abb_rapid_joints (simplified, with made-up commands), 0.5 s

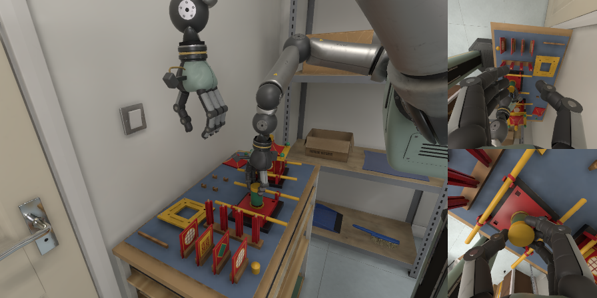R joints 104 5 -116 105 -61 2 -126, 455 26 119, 9 3 -100, 70 -72 4, 38, tips 0 -30 145, 23 13 146, 0 25 146, -23 12 146. L joints 147 35 -134 104 -74 41 -32, 506 255 397, 0 0 -100, 100 0 0, 45, tips 0 32 145, 23 -30 147, 0 -30 147, -23 -30 147. Torso joints 790. Base. Camera 188 670 556, 48 -79 -39, -86 -51 -5
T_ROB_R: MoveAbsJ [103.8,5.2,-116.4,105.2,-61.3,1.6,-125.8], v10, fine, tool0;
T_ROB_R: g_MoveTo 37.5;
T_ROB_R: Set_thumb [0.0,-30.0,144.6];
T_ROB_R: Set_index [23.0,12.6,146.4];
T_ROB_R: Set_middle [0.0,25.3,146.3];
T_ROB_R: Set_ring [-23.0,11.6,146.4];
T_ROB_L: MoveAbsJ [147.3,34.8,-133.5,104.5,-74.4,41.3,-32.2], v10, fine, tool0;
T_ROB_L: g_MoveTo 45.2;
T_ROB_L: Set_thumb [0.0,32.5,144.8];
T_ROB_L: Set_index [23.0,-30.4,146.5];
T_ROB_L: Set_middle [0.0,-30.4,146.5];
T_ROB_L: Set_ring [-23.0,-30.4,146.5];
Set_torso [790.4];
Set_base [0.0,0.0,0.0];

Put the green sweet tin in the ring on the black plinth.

T_ROB_R: MoveAbsJ [102.8,4.9,-117.1,104.6,-60.6,0.7,-126.2], v20, fine, tool0;
T_ROB_R: g_MoveTo 22.5;
T_ROB_R: Set_thumb [0.0,-15.9,141.2];
T_ROB_R: Set_index [23.0,6.1,144.2];
T_ROB_R: Set_middle [0.0,18.3,144.4];
T_ROB_R: Set_ring [-23.0,3.4,143.1];
T_ROB_L: g_MoveTo 45.4;
T_ROB_L: Set_thumb [0.0,31.8,144.5];
T_ROB_L: Set_index [23.0,-30.8,146.6];
T_ROB_L: Set_middle [0.0,-30.8,146.6];
T_ROB_L: Set_ring [-23.0,-30.8,146.6];
Set_base [-0.2,0.1,0.0];
